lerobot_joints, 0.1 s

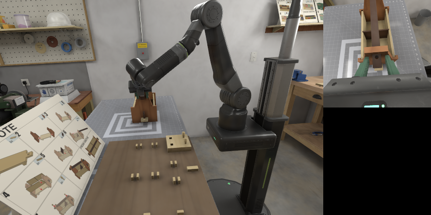R joints -18 35 87 -40 77 123, 561 -37 171, 1 -66 -75, -100 -2 0, 41. Torso joints 533. Base. Camera 479 835 453, -2 -93 -38, -100 4 -5
{"j1.pos": -18.0, "j2.pos": 34.7, "j3.pos": 86.8, "j4.pos": -40.1, "j5.pos": 76.8, "j6.pos": 123.0, "grip.pos": 37, "t1.pos": 533.3, "forward.pos": 0.0, "left.pos": 0.0, "turn_left.pos": 0.0}

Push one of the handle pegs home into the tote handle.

{"j1.pos": -19.0, "j2.pos": 34.7, "j3.pos": 86.2, "j4.pos": -39.7, "j5.pos": 77.8, "j6.pos": 123.3, "grip.pos": 37, "t1.pos": 533.4, "forward.pos": 0.0, "left.pos": 0.0, "turn_left.pos": 0.0}
